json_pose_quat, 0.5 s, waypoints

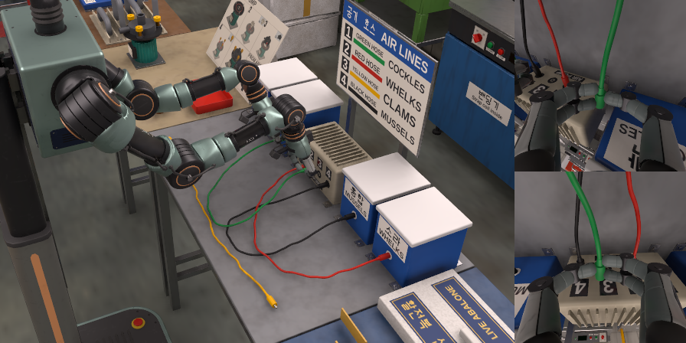R 648 -129 92, 28 2 -96, -3 100 2, 7, tips 0 -13 130, 12 10 131, -12 12 132. L 647 39 90, 28 -40 -87, 4 91 -41, 7, tips 0 13 130, 12 -10 131, -12 -12 131. Base. Camera -74 -1343 1202, 33 71 -62, 91 -42 0
{"right": {"position": [0.648, -0.129, 0.092], "rotation": [0.144, -0.012, 0.989, 0.009], "gripper": 0.007, "thumb": [0.000, -0.013, 0.130], "index": [0.012, 0.010, 0.131], "middle": [-0.012, 0.012, 0.132]}, "left": {"position": [0.647, 0.039, 0.090], "rotation": [0.144, -0.012, 0.967, -0.211], "gripper": 0.007, "thumb": [0.000, 0.013, 0.130], "index": [0.012, -0.010, 0.131], "middle": [-0.012, -0.012, 0.131]}, "base": [0.000, 0.000, 0.000]}

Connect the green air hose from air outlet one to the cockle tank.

{"right": {"position": [0.648, -0.130, 0.092], "rotation": [0.144, -0.011, 0.990, 0.010], "gripper": 0.000, "thumb": [0.000, 0.000, 0.122], "index": [0.012, 0.001, 0.125], "middle": [-0.012, -0.001, 0.125]}, "left": {"position": [0.647, 0.037, 0.090], "rotation": [0.144, -0.011, 0.967, -0.209], "gripper": 0.000, "thumb": [0.000, 0.001, 0.123], "index": [0.012, 0.000, 0.125], "middle": [-0.012, -0.001, 0.125]}, "base": [0.000, 0.100, -0.002]}
